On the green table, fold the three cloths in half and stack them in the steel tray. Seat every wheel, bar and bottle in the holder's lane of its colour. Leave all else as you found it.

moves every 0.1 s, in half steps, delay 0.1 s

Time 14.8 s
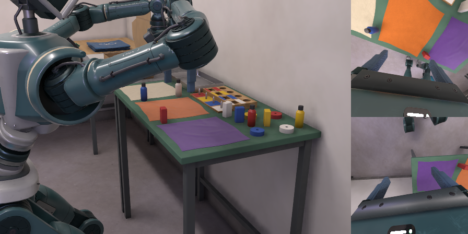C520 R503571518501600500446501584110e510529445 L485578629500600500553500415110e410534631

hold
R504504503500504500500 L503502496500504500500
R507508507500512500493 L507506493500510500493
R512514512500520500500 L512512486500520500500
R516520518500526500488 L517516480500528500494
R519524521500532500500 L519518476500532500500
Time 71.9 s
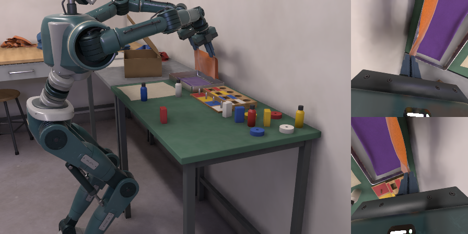C520 R545588717538591516584459536003e494539640 L527588762538591516416541465002e431530757

hold
L500500500
hold
R500498500
hold
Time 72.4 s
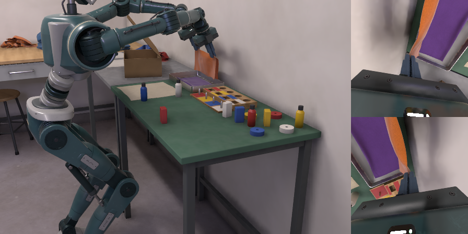C520 R546589719539591517583458536003e493540642 L528589764539591517416542465002e432532757

hold
hold
hold
hold
hold
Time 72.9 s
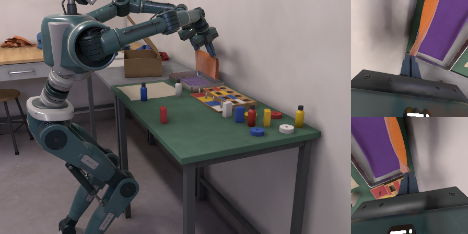C520 R546589719539591517583458536003e493540642 L528589764539591517416542465002e432532757

hold
hold
hold
Le501490494
Le502476484
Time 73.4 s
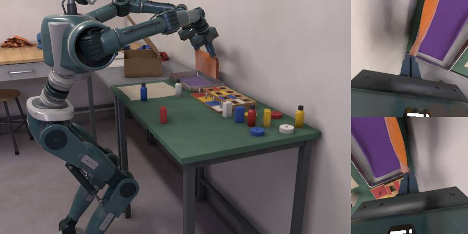C520 R546589719539591517583458536003e493540642 L528589764539591517416542465002e432532757

Le503474480
Le503474478
Le503476476
Le503478476
hold
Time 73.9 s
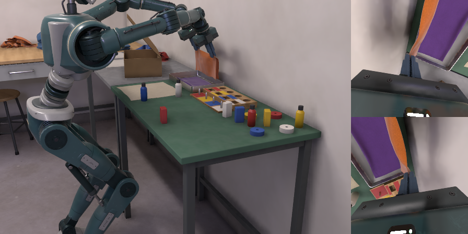C520 R546589719539591517583458536003e493540642 L528589764539591517416542465002e433525752

hold
L500500500
hold
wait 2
R504512503500502498500 L502512502500500498500
R507522505503502496500 L505524507501500496500e496516514
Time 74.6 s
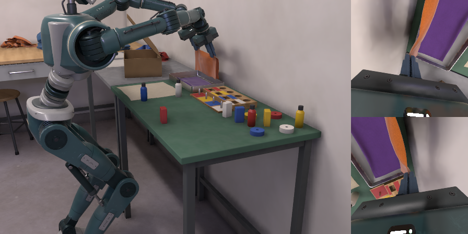C520 R546589719539590517583457536003e493540642 L529589764539591517416542465002e433524750

R509528507503500496500 L509528509501500494500e499526520
R511526506503500496500 L511526508501500494500e501528518
R513524506503500496500 L514522504503500494500e507524509
R513520506501500496500 L513522506e508522503
R506520503 L506520503e503516505
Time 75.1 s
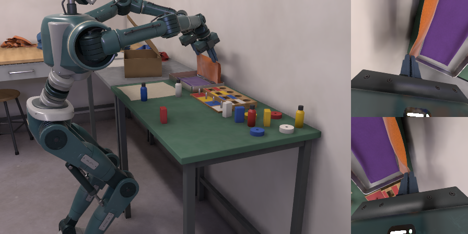C520 R549596720542589518582454534003e494544643 L531596765543588518418547466002e434530754

R496520499 L496520499e499512510
R489520494 L489520494e494506513
R483520494500500502500 L483520492498500502500e492502513
R477520491499500504500 L477520491497500504500e488502516
R473522488497500506500 L473522490499500504500e487506520
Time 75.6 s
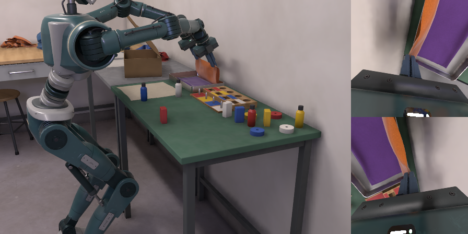C520 R548601720542589518582454535003e495545642 L530601765543589517418546465002e433533756

R471524488497500506500 L471524488499500506500e485512524
R471526488 L471528488497500506500e485516524
R471528488499500504500 L471530488497500504500e485516524
R469530488499500506500 L470530486497500504500e485518524
R469530488497500506500 L469528488497500504500e485516522
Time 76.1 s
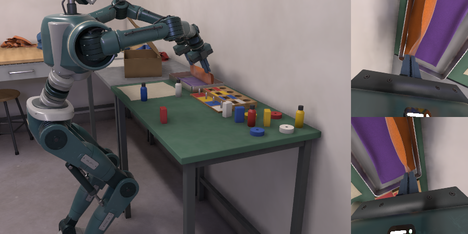C520 R539608716538591516584458535003e497546638 L521609761539591516416542465002e429536762

R469530488497500506500 L469532488499500506500e488514516
R471530488497500504500 L471530488499500506500e492510511
R472530486497500504500 L471530488497500504500e493504509
R471528488497500506500 L471530488497500504500e490510513
R471526490 L473526488497500504500e488518516
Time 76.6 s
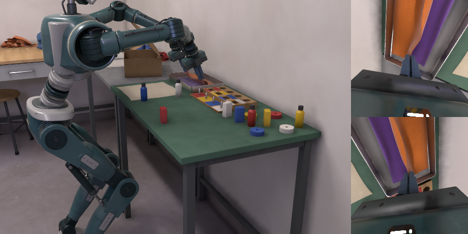C520 R531617713534593514585463536003e498547635 L513617758535593514415538464002e426539767

R473524490499500504500 L473524488497500506500e490516513
R477520489499500504500e503500494 L477520489
R481516489497500504500e501498494 L481516491
R485512494e500500498 L485512494500500502500
R490506497e500500498 L490506497
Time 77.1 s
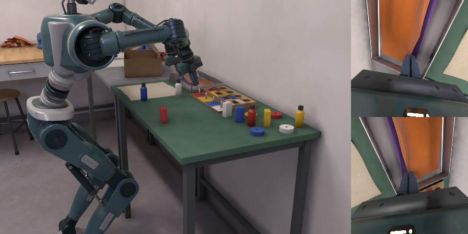C520 R525622710531594513587466537003e499548633 L507622755532594513414535463002e423541770

R496502499
hold
hold
R496500497 L496502497
R490502497500500500508 L490502497500500500508
R492500497 L492500497
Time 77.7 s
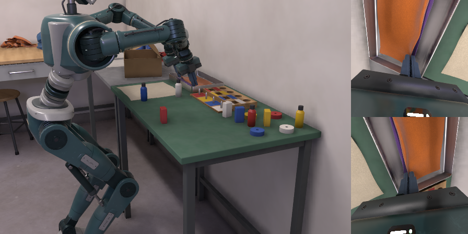C520 R524623710531594513587466537003e499548633 L506623755531594513413534463002e423541770

hold
hold
R500498500500500500510 L500500500500500500510
L500498500
R500496500 L500496500
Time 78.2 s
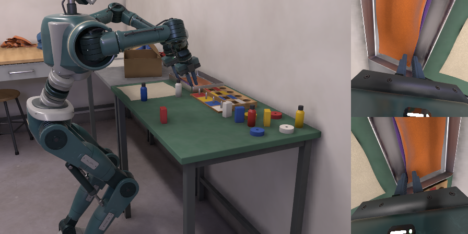C520 R523623709531594513587466537019e499548632 L505623754531594513413534463019e422541770

R500496500 L500494500
R500494500 L498494500
R494492497 L494492499
R491486495 L490486497
R487480494 L487480494
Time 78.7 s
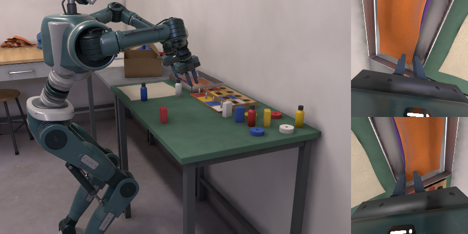C520 R522621709531594513587466537021e499547632 L504621754531594513413534463020e422540771

R485474494 L485474492
R485462494 L485462494
R487456494 L487456494
R490470497 L492470497
R498490500 L496490499
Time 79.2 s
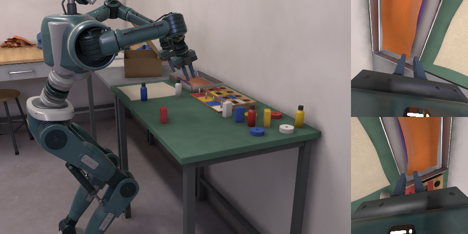C520 R518613708531594513587466537021e499541629 L501613752532594513414534463020e418536772

hold
R500500500
R498498498500500500503 L500498498500500500503
R493486495499500504500 L495486495497500504500
R483470490497500508504 L485468490497500508504
